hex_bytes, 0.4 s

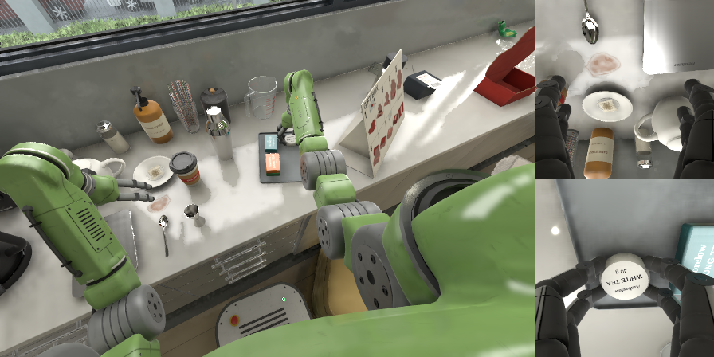R 98 634 619, 0 100 4, -100 0 0, 37, tips 19 -26 145, 18 27 145, -18 28 146, -18 -29 146. L -409 516 271, -11 95 29, -94 -1 -34, 126, tips 18 74 147, 18 -74 147, -18 -74 147, -18 74 147. Base. Head -20 56. Camera 655, 0 83 56, 100 0 0

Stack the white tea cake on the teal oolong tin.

8589DF656800800800D20800800800800800800800800800800800800800800800800800800000800800800800800800800800800800800800800800800800800
